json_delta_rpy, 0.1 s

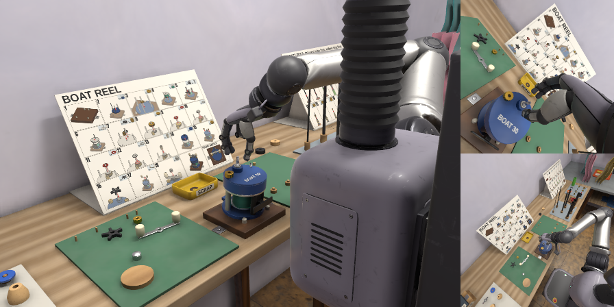R 394 -126 145, 10 0 -99, 99 6 10, 33, tips 12 16 105, 20 62 105, 5 62 105, -8 34 55. Base. Camera -158 409 429, 69 -64 -35, -69 -72 -5

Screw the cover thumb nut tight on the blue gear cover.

{"arm": {"position": {"x": 0.4, "y": -0.3, "z": -2.4}, "grip": 0.42}}
